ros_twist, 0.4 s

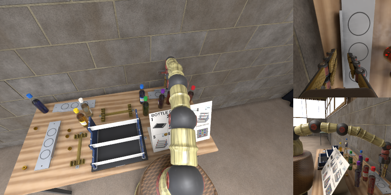R 727 -465 801, -1 0 -100, -92 38 1, 28. Base. Camera 48 147 1722, 55 -31 -78, -50 -87 0

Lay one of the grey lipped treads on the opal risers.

twist: {linear: {x: -0.005, y: 0.004, z: 0.001}, angular: {x: 0.00, y: 0.00, z: 0.00}}
gripper: {position: 0.028}
cmd_vel: {linear: {x: 0.000, y: 0.000}, angular: {z: 0.000}}
